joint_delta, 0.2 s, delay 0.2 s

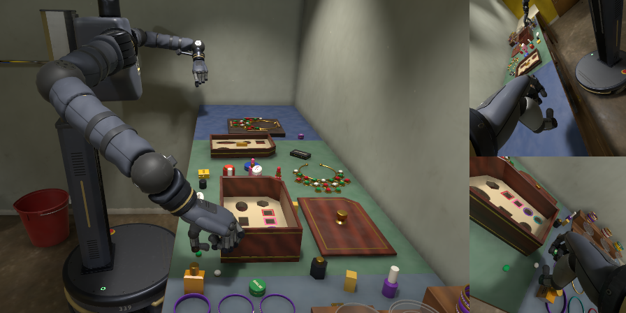R joints 102 110 -125 61 137 -42 -65, 261 -776 841, 5 -1 -100, 99 -16 5, 16, tips 17 25 106, 17 69 108, 6 44 74, -10 41 66, -21 39 60. L joints 78 83 -86 95 128 -80 -90, 406 393 938, -1 -5 -100, 10 99 -5, 16, tips 17 -25 106, 17 -69 107, 6 -43 74, -10 -40 66, -22 -39 60. Torso joints 679. Base. Camera 144 -1320 1290, 24 89 -39, 97 -26 2

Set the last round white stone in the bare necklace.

R622485351439549511435500t500500500i500500500m500500500l500500500 L500500500500500500500501t500500500i500500500m500500500l500500500 B500500500
